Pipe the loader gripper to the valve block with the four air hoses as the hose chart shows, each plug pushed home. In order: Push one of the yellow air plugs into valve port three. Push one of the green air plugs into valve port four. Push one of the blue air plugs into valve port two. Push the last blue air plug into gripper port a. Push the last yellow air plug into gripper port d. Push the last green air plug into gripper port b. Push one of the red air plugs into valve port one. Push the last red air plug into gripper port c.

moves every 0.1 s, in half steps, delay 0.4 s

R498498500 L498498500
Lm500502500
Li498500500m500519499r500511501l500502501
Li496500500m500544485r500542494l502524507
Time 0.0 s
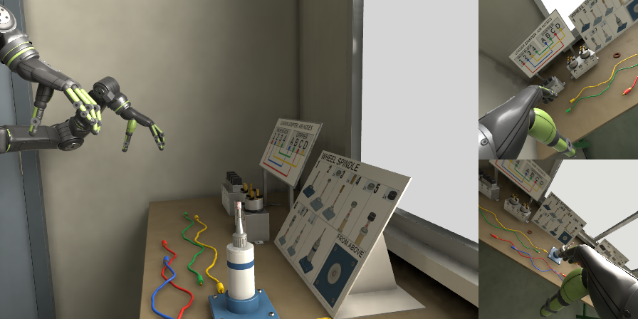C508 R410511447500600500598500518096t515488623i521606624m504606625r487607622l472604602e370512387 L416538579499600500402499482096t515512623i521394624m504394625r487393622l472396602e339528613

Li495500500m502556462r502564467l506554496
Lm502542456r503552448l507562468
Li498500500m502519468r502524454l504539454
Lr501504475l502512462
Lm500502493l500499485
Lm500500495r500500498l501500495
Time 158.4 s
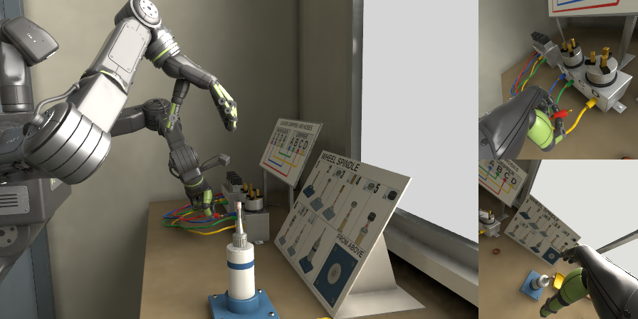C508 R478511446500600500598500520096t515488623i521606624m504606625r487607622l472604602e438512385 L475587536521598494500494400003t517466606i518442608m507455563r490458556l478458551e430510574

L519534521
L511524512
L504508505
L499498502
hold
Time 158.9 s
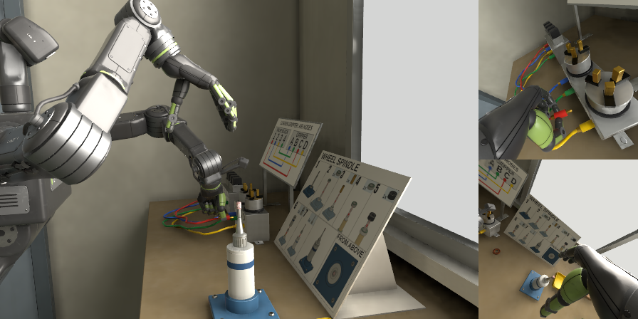C508 R478511446500600500598500520096t515488623i521606624m504606625r487607622l472604602e438512385 L482592543520598499524494403003t517466606i518442608m507455563r490458556l478458551e432515571

hold
hold
hold
hold
hold
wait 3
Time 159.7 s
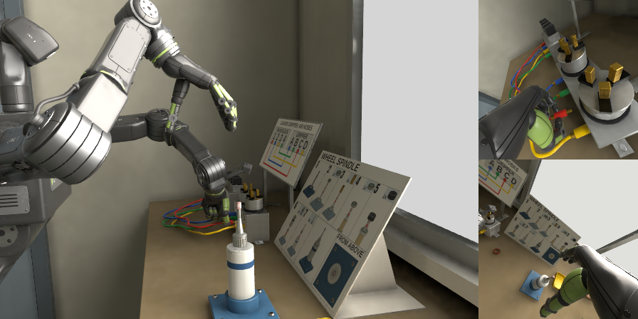C508 R478511446500600500598500520096t515488623i521606624m504606625r487607622l472604602e438512385 L484595544520598499524494403003t517466606i518442608m507455563r490458556l478458551e432518570

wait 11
L505498503501490496500
L513498506500484493500
L514498508499488494500t502497499i501506497r500499500
L513498506
L512498504
L512498504
L508498503t501496498i501506496
Lt502495498i501507496
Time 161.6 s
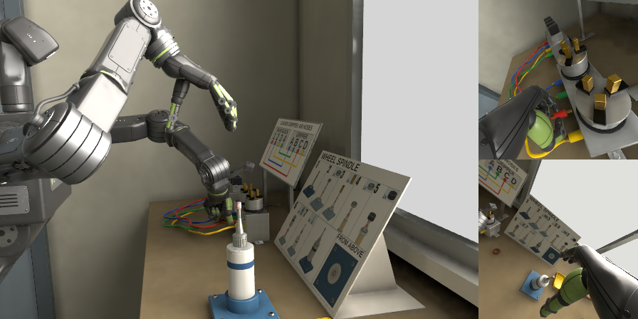C508 R478511446500600500598500520096t515488623i521606624m504606625r487607622l472604602e438512385 L487595545524597500531493405003t517466606i518442608m507455563r490458556l478458551e433518569

L503500502t503493497i502508495
Lt503492497i502509495
L503500502t503489495i502512493
L512500504t504482490i504518488
L519500504t505479487i505520485
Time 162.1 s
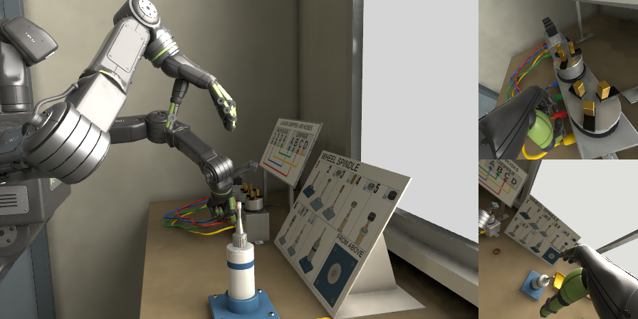C508 R477511446500600500598500520096t515488623i521606624m504606625r487607622l472604602e438512385 L489595546524597500531492405003t517466606i518442608m507455563r490457556l478458551e433519568

L525500506t505478487i505522485
L529500508t505479487
L530500509
L530500509
hold
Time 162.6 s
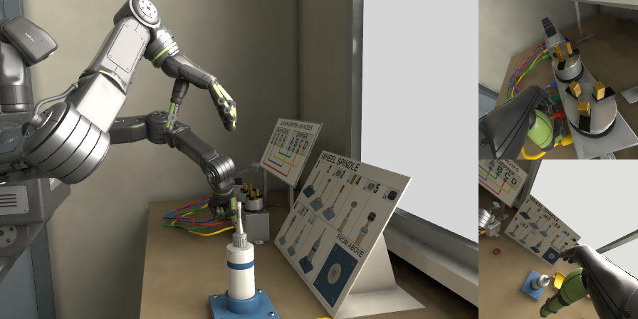C508 R477511446500600500598500520096t515488623i521606624m504606625r487607622l472604602e439512385 L490595546523597500532493405001t516464605i518443607m507455563r490457556l478458551e434520567

hold
L509500504
L496500502
L494500501
hold
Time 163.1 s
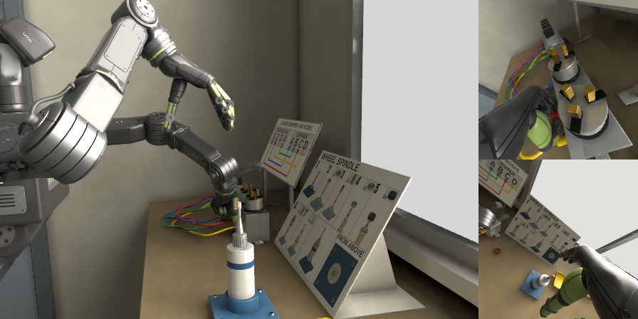C508 R476510446501600501598499520096t515488623i521606624m504606625r487607622l472604602e438512385 L492595546524597501532493406000t512463604i518442608m507455563r490457556l478458551e434521565

hold
hold
Lt505484491i503517489
Lt502494497i501507497
Lt500501500i500499500
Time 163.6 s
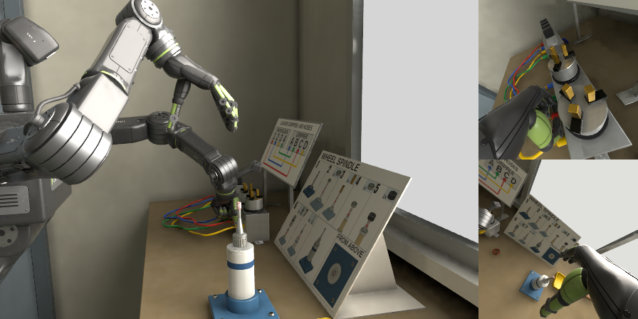C508 R478511446500600500598500520096t515488623i521606624m504606625r487607622l472604602e439512385 L492595546524597501532493405000t513464605i519443608m507455563r490457556l478458551e434520566

Lt500503501i500497500
Lt500505501i499495499
Lt500505501
Lt500505501
Lt500505500
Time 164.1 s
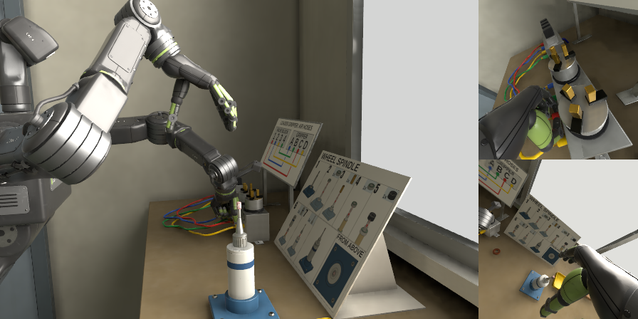C508 R478511446500600500598500520096t515488623i521606624m504606625r487607622l472604602e438512385 L492595546524597501532493405001t513464605i519442609m507455563r490457556l478458551e434520566

L496500499t500506500i499495501
L493478500t500507501i499495502
L484456498t501513501i499488501m500501503r500501502l500501501
L460442494t501515501i498483500m500501506r500502504l500500503
L433438487t502511501i499488499m500502508r500501503l500501503
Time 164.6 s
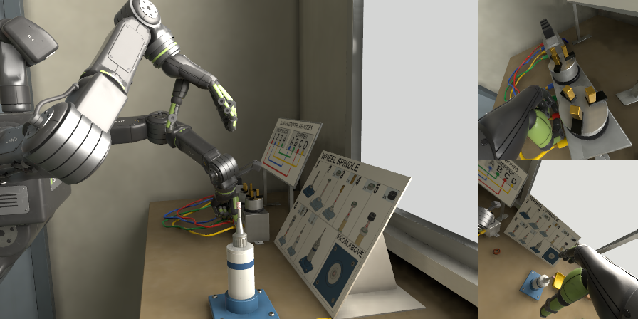C508 R477511446500600500598500520096t515488623i521606624m504606625r487607622l472604602e438512385 L492595546524597500531492405003t513466605i518440607m507455563r490457556l478458551e434519566

L419438487t501505501m500501507r500501506l501502506e482450529
L419436487t501501501m500500505e479434519
L420436485t501500500i500501500r500501505l500500503e478428511
L423438485r500500502l500500502e474424502
L435450488m500500501r500500502e477440501
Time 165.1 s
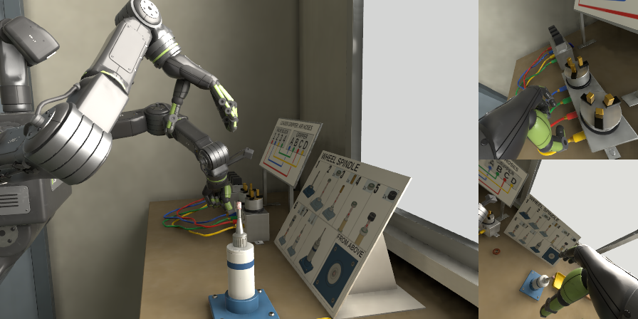C508 R478511446500600500598500520096t515488623i521606624m504606625r487607622l472604602e438512385 L484584544524597500531492405027t515482606i516423608m507456569r490459559l478459554e431512572

L451464493e484464501
L474480499
hold
hold
L497498500
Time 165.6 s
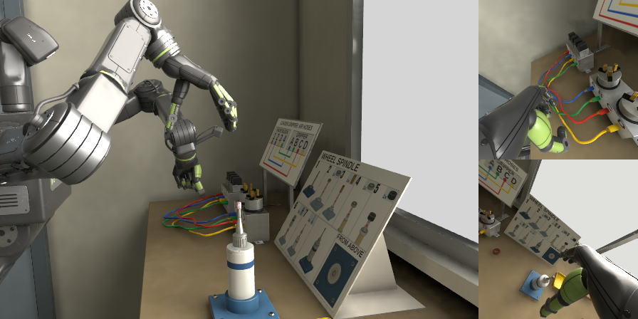C508 R477511446500600500598500520096t515488623i521606624m504606625r487607622l472604602e438512385 L464568540525597500531492405028t516483607i516423607m507456574r490459565l478461559e425494575

hold
hold
hold
L496498499
hold
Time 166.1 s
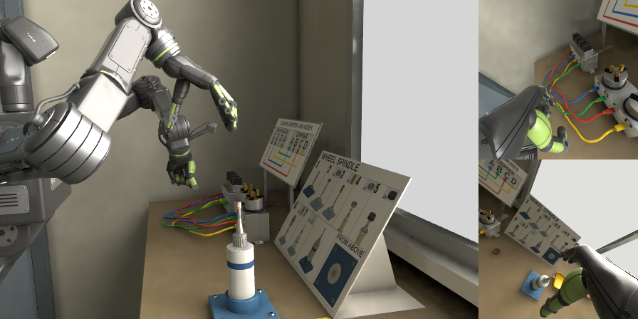C508 R478511446500600500598500520096t515488623i521606624m504606625r487607622l472604602e438512385 L461566539524597500532492405028t516483606i516423607m507457574r490459566l478461559e424491576

hold
hold
L498498503
hold
hold
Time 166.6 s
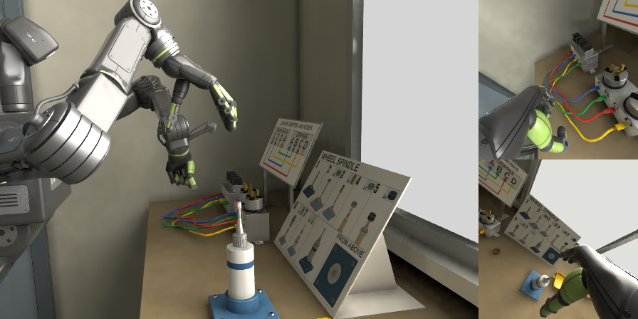C508 R478511446500600500598500520096t515488623i521606624m504606625r487607622l472604602e438512385 L461566539524597500531492405028t516483606i516423607m507457574r490459566l478461559e424491575

hold
hold
hold
hold
hold
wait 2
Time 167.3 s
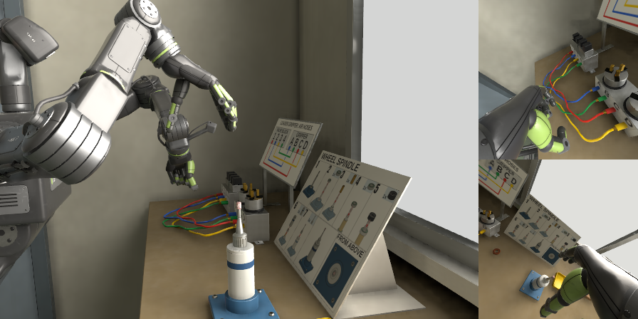C508 R478511446500600500598500520096t515488623i521606624m504606625r487607622l472604602e438512385 L461566539524597500532492405028t516483606i516423607m507457574r490459566l478461559e424491575

hold
hold
hold
hold
hold
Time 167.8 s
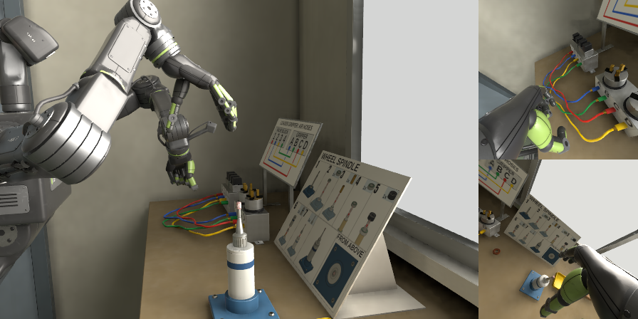C508 R478511446500600500598500520096t515488623i521606624m504606625r487607622l472604602e438512385 L461566539524597500532492405028t516483606i516423607m507457574r490459566l478461559e424491575

done
